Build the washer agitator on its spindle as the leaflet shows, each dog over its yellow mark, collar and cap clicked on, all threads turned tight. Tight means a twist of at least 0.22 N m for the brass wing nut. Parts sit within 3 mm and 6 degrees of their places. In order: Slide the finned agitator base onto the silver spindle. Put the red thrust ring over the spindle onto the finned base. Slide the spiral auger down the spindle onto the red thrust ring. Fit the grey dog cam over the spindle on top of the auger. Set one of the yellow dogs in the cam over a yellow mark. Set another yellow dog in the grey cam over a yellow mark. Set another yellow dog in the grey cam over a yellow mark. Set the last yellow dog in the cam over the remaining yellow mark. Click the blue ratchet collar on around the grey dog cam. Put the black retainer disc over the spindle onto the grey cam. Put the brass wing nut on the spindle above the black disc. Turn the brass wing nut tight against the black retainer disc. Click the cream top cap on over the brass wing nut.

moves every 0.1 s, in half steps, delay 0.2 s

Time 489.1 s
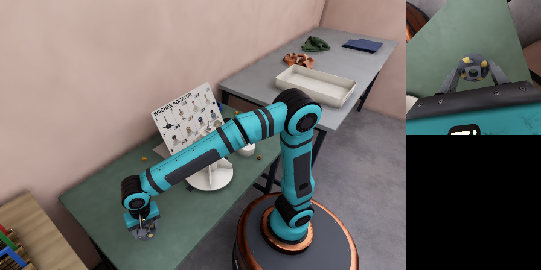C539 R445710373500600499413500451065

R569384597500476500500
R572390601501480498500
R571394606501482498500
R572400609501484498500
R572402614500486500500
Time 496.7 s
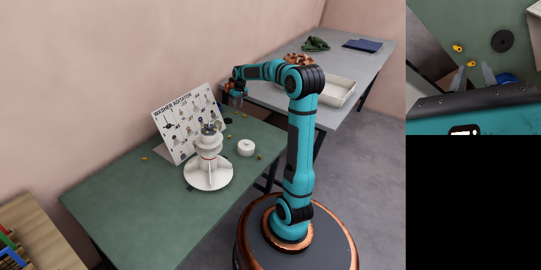C539 R552717585499600500413499450036

R501508498
hold
hold
hold
hold
hold
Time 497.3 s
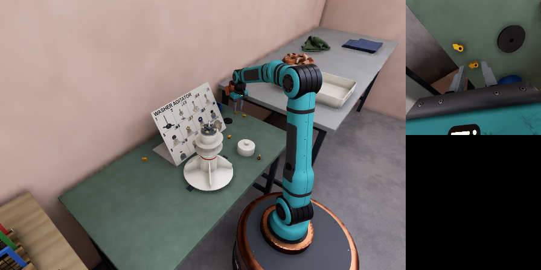C539 R553722586500600500413500450036

R499496497
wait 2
R500516500500498500500
R501536503500496500500
R502546504
R502542501
R501524498
R499510497500500500497
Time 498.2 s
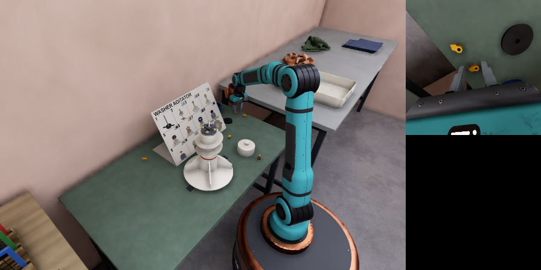C539 R553728587500600500414500449036

hold
R501498498500500500497
hold
R501496498500500500497
hold
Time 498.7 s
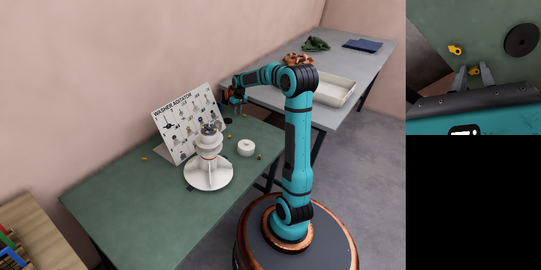C539 R553731587500600500414499449030

R499496497500500500497
hold
R501498498501500498497
hold
R501494498
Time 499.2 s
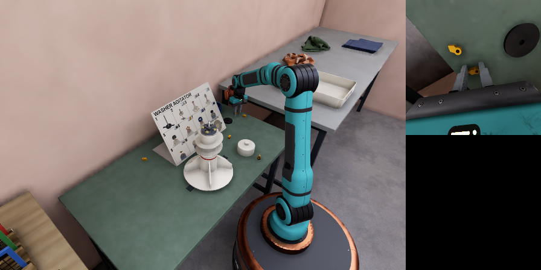C539 R553730587500600500414499449025

R499474495
R497450486502498501500
R488422465
R481404442502496501500
R473388418
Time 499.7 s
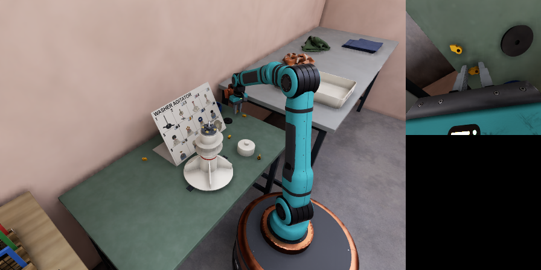C539 R552726586500600500415500448025

R470380404500496500500
R465378393498496499500
R466384386497494501500
R466394376499494502500
R465402367499494502500
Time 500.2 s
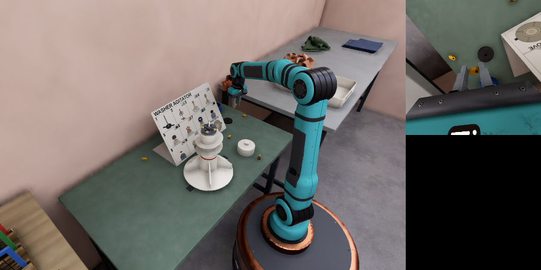C539 R546702568500600501416501446025

R465414359500494500500
R463422356498494499500
R465428351498494499500
R464430350499494502500
R465430351499494502500
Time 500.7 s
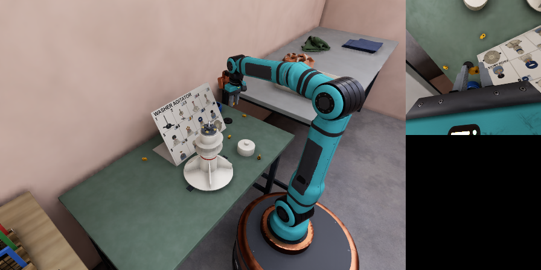C539 R538682539500600501419501442025

R466432351499494502500
R465432351497494500500
R464432349497494500500
R464432350499494502500
R465432352499494502500
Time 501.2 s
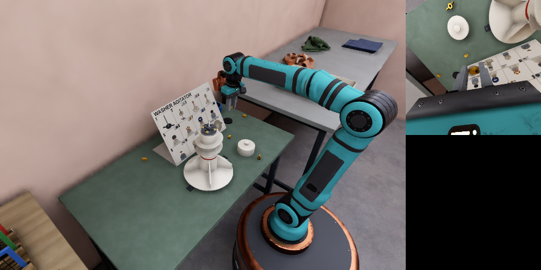C539 R531668507500600501421500438025

R464432350499494502500
R462432352497492500500
R459436353
R451446360497494500500
R435476389
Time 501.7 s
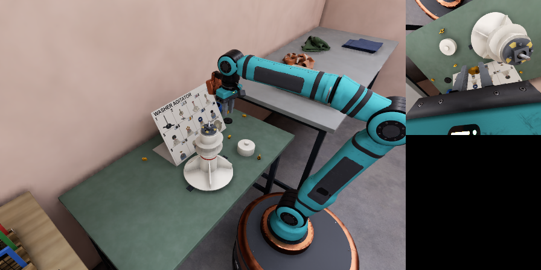C539 R523653475500600501425501434025

R425510425
R439538460
R464546483
R488534495
hold
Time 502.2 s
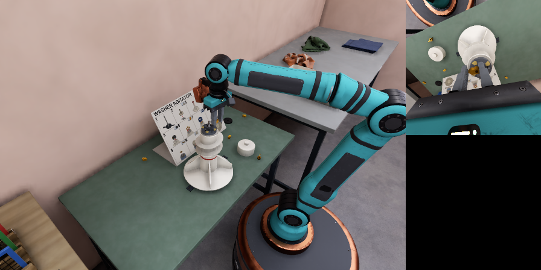C539 R510652456500600500426500433025

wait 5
R503498500
hold
hold
R501502499
R501504499
R503508497
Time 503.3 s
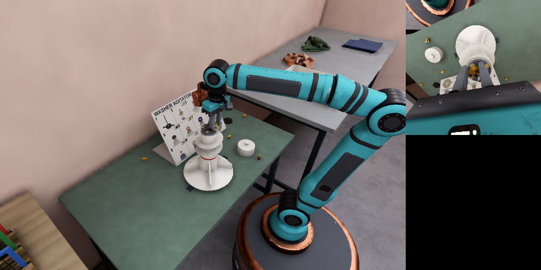C539 R509656456500600500426500433025

R503512500
R503514500
R503514500
R501514499
R501512499
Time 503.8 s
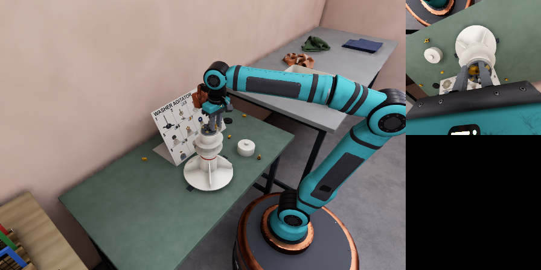C539 R509658456500600500426500433025

R501508499
hold
R501500499
hold
hold
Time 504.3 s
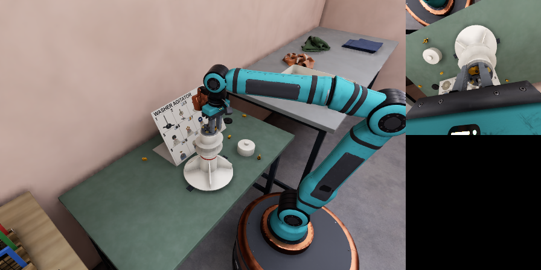C539 R509661456500600500426500433025

R503498500500498500505
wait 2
R501498499
R501486499
R503466500
R512438508
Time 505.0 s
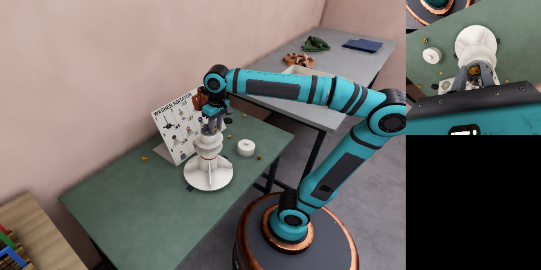C539 R509661456500600500427500432030

R531416523
R550426546501498501500
R565458577503496503500
R566508600506492505506
R560554611507490504500
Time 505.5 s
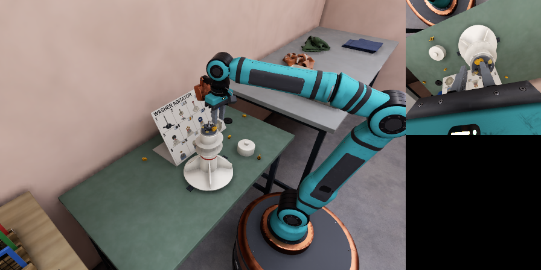C539 R513649459500600500427500432030

R552586614509488506500
R547600615508488506500
R546604617508488506500
R545604616508488506500
R545604616508488506500
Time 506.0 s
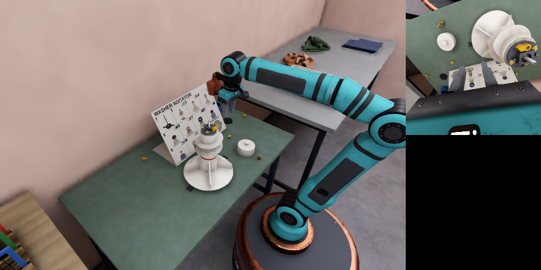C539 R525659482495600503432499427036

R545606612508488506500
R540612607508486506500
R532620600508486509500
R520630588507484509500
R510638574509484508500
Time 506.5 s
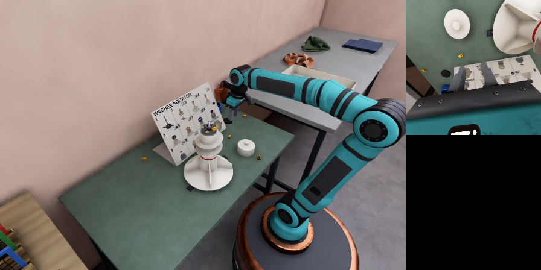C539 R534682507490599507439499421036

R502636562509486509500
R499624549508488509500
R497602533506490506500
R499580517505494504500
R500552507
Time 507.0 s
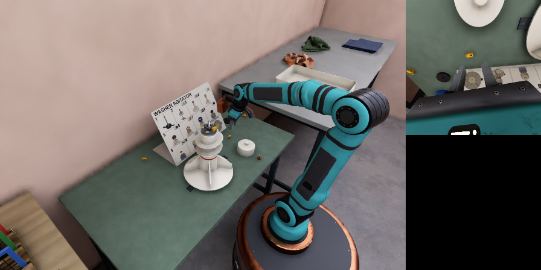C539 R536710523482598510448499415036

hold
hold
R501500497
hold
hold
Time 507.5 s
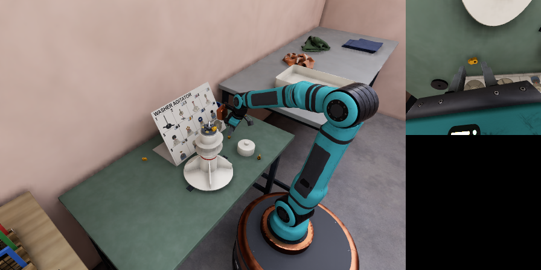C539 R536721526480597511450500413036

R501518502
R502536503
R502548503500502500500
R501542502
R502526499
R501510497500500500497
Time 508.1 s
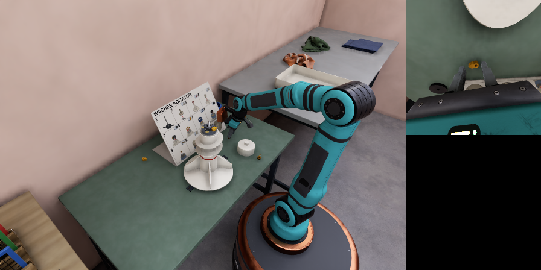C539 R536725526480597511450500413036

hold
R501498497500500500497
hold
R502498499500500500497
hold
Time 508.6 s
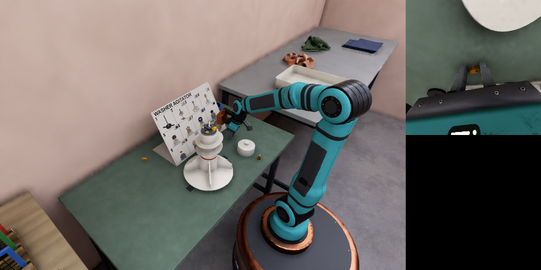C539 R536730527481597511450500414030

R500498500500500500497
hold
R499498498500500500497
hold
R501494497
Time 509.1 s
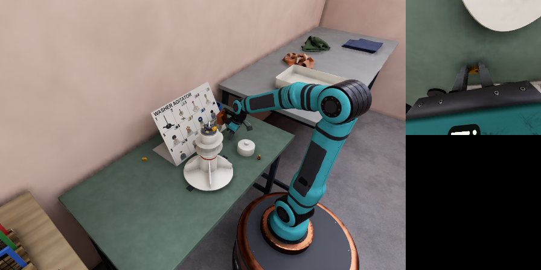C539 R536730527481597511450500414025

R500474496500498500500
R499448491500494500500
R492416475500484500500
R485392453500472500500
R475372436500460500500
R470360423500456500500
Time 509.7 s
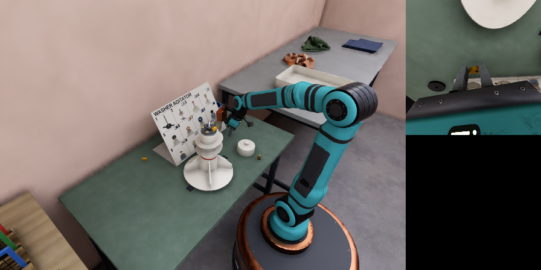C539 R535721524480597510454500411025

R464358416500454500500
R458360409498454501500
R453366403498454500500
R447372398498456502500
R444374393498456502500
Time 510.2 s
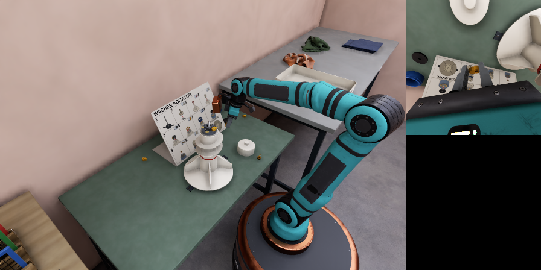C539 R528691507478598504486500401025

R443376392498456500500
R442376393498456500500
R443378393498456500500
R447388397498452502500
R452404403498444502500
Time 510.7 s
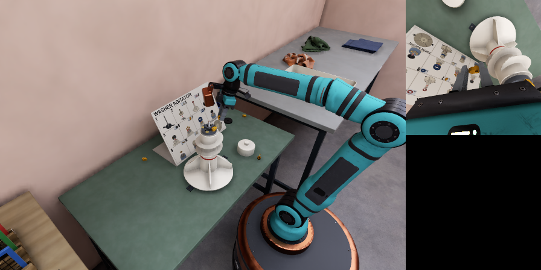C539 R517667487478598497515500401025

R463442422498432501500
R473480442498424499500
R486518466498442499500
R494536484499466502500
R501532493499488502500
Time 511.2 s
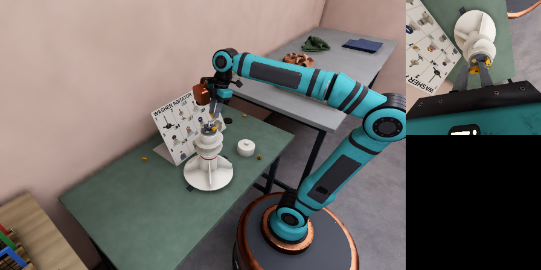C539 R507650467483598487561500421025

hold
hold
hold
hold
R501506499
R501512499
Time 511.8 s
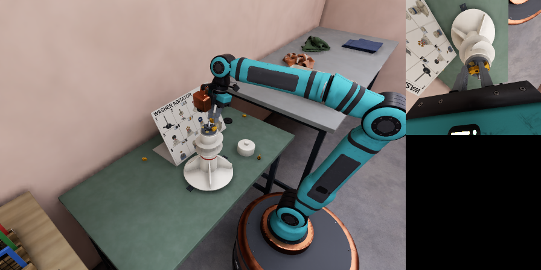C539 R507655466483597485568500426025

R501516499
R501516499
R501516499
R501516499
R501510499
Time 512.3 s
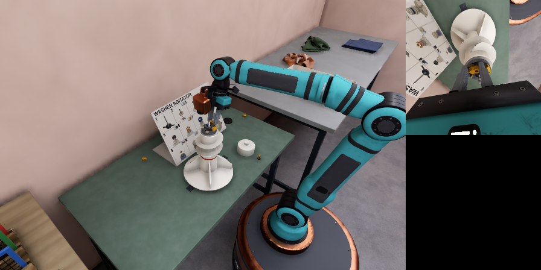C539 R507658466483597485568500426025

hold
hold
R501500499500500500505
hold
hold
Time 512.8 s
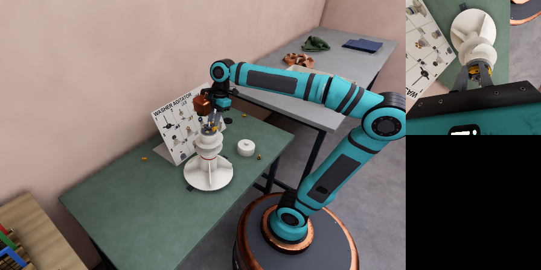C539 R507660466483597485568500426025

hold
R503494500
R503474500
R504450504
R509422522
R519412545
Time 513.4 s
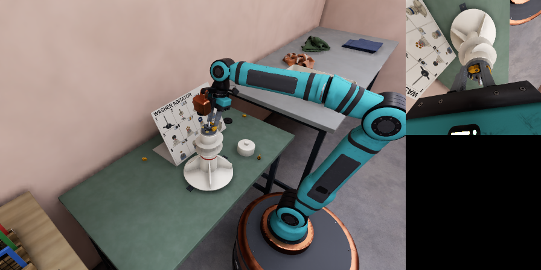C539 R507659466484597485568500426030

R537446581501496499500
R553498608504490496506
R564546625505486494500
R567572629507486493500
R569582626507486493500
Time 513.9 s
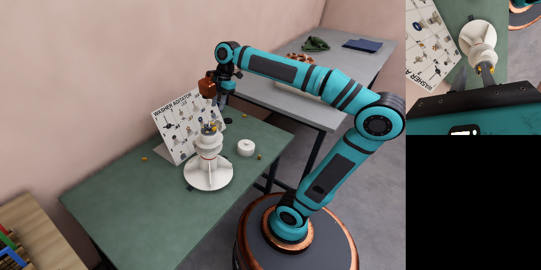C539 R513648481485598485570500429036

R570586626507484493500
R568586628507484493500
R569586628508484493500
R569586627509484492500
R569586626509484493500
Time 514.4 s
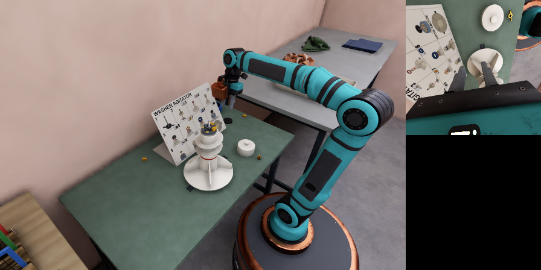C539 R527666508490599488578500437036

R568584627510486493500
R569586628508486494500
R568586628508486494500
R569586627508484495500
R568586628510484494500
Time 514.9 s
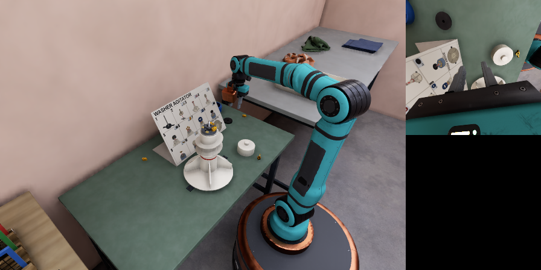C539 R541684536495600492584500446036

R567588625511482496500
R567592621515474494500
R565596615520464492500
R559594600524458491500
R548588582525456492500
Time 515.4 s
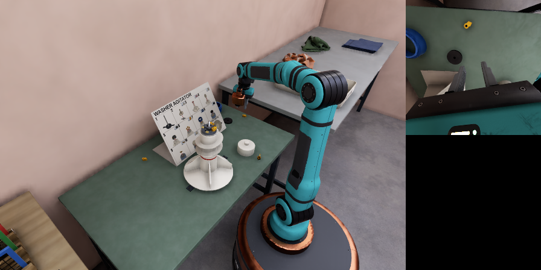C539 R555703563499600499591500459036

R532574552519466494500
R520560528514480496500
R508536511
hold
hold
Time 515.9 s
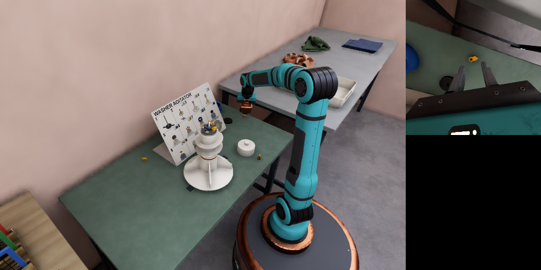C539 R563720577502599513599500483036

R500500498
hold
hold
hold
hold
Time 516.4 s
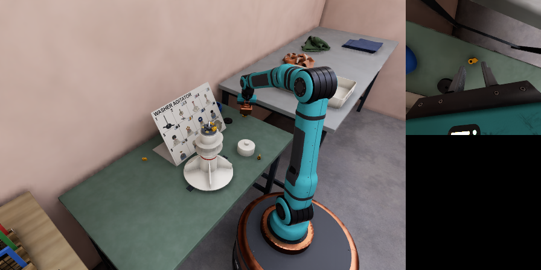C539 R564722578502599514599500483036

R499496496
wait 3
R502516500
R502536502
R502546502
R500542500
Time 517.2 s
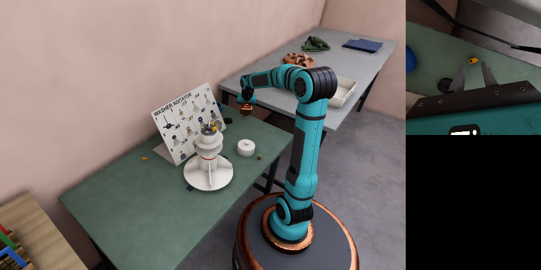C539 R563722577502599514599500483036

R500524498
R500510498500500500497
hold
R502498498500500500497
hold
